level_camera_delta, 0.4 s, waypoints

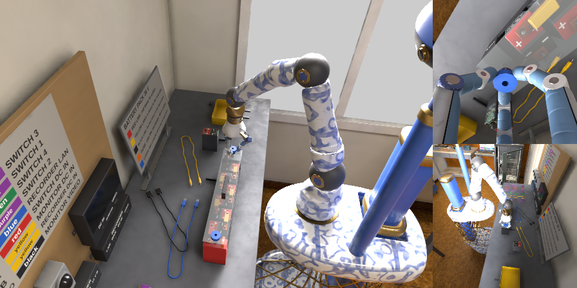R 84 924 985, 1 100 0, -100 1 -7, 25, tips 0 -20 146, 18 9 146, -18 9 146. Base. Camera 1075, 1 67 74, 100 -2 0

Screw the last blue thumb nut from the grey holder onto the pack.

R499499500502609500485t500514494i481491490m516491491 B500500500
